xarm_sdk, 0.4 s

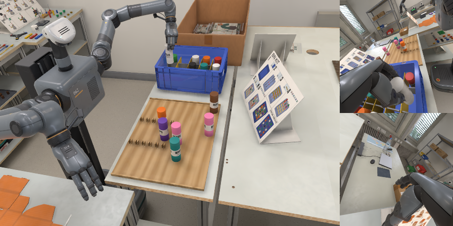R 481 -479 1229, -1 1 -100, 87 -49 -1, 96, tips 17 -13 122, 29 106 123, 6 107 125, -18 107 121. L 325 575 1133, -14 -10 -99, -59 80 0, 36, tips 16 -19 124, 26 -72 125, 6 -71 124, -13 -42 57. Camera 957 -864 1895, -33 70 -63, 93 36 -8
right.set_servo_cartesian([481.5, -478.9, 1228.6, -179.6, -0.1, 60.6])
right.set_gripper_position(850)
right.move_thumb(16.9, -12.7, 121.9)
right.move_index(29.1, 106.0, 123.5)
right.move_middle(5.6, 107.0, 124.6)
right.move_ring(-18.0, 106.8, 121.1)
left.set_servo_cartesian([324.8, 575.3, 1132.5, -179.9, -9.8, -143.6])
left.set_gripper_position(319)
left.move_thumb(16.0, -19.1, 123.5)
left.move_index(25.8, -72.0, 125.0)
left.move_middle(5.6, -71.1, 124.5)
left.move_ring(-13.5, -42.3, 56.8)

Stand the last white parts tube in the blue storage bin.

right.set_servo_cartesian([481.3, -479.3, 1228.4, -179.6, -0.1, 60.6])
right.move_thumb(16.8, -12.7, 121.9)
left.set_servo_cartesian([324.6, 573.9, 1126.4, -179.9, -9.8, -143.6])
left.set_gripper_position(186)
left.move_thumb(18.2, -39.8, 118.6)
left.move_index(24.8, -60.4, 122.6)
left.move_middle(5.6, -61.3, 121.6)
left.move_ring(-13.3, -41.5, 57.2)
